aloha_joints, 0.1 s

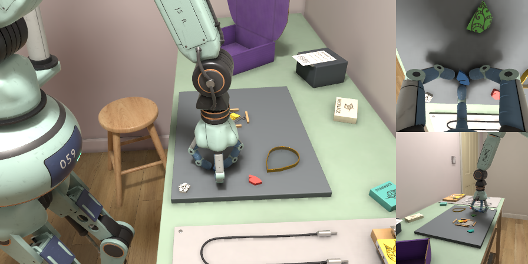R joints -3 38 113 -1 21 18, 433 28 14, 1 0 -100, 97 -24 0, 31, tips 0 -23 132, 20 11 132, -20 11 132. Torso joints 291. Base. Camera 559 -568 570, -22 78 -59, 97 23 -6
[-0.060, 0.672, 1.979, -0.014, 0.366, 0.312, 0.22, 0.000, -0.023, 0.132, 0.020, 0.011, 0.132, -0.020, 0.011, 0.132, 0.291, 0.000, 0.000, 0.000]

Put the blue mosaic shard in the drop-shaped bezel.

[-0.060, 0.664, 1.982, -0.013, 0.371, 0.310, 0.16, 0.000, -0.018, 0.132, 0.016, 0.009, 0.132, -0.016, 0.009, 0.132, 0.291, 0.000, 0.000, 0.000]
